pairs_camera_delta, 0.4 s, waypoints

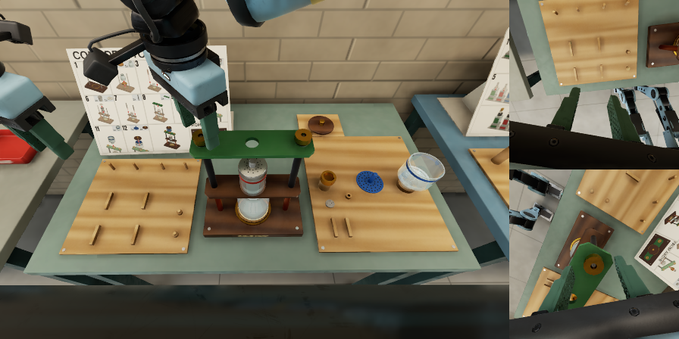R -88 -64 370, -1 57 82, -68 -61 41, 56. L -322 -37 364, 0 57 82, 94 27 -19, 39. Base. Head 0 55. Camera 572, 0 -57 -82

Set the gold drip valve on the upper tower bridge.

R: position x=+45 y=-44 z=-13 rotation rx=+2.7 ry=-19.4 rz=-28.2 | L: position x=+0 y=+0 z=+0 | base forward=+0 left=+0 turn_left=+0.0
